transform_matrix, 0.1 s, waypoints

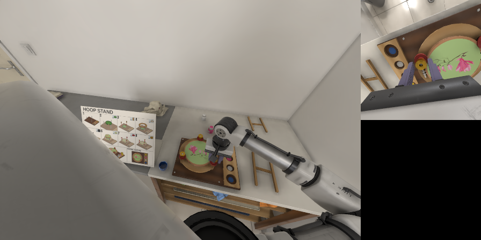R 578 102 105, 1 -1 -100, -33 94 -2, 35. Base. Camera 236 51 648, 58 45 -68, 61 -79 0
matrix: -0.943 -0.332 0.007 0.578 -0.332 0.943 -0.015 0.102 -0.002 -0.016 -1.000 0.105; gripper: 0.035
base: 0.000 0.000 0.000

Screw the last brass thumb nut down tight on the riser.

matrix: -0.651 -0.759 0.008 0.578 -0.759 0.651 -0.016 0.101 0.007 -0.017 -1.000 0.104
base: 0.001 0.000 0.000
